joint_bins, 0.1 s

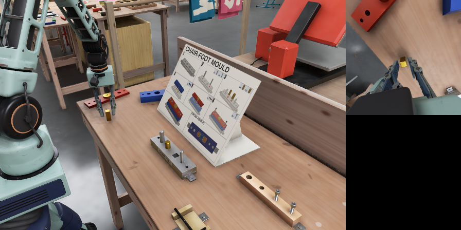R joints -34 27 11 118 -9 36 -21, 338 291 927, 0 0 -100, 95 -31 0, 34. Torso joints 393. Base. Camera 83 -696 1506, 42 74 -53, 86 -52 -4

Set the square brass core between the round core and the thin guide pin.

128 128 128 128 128 128 128 0 128 128 128 128
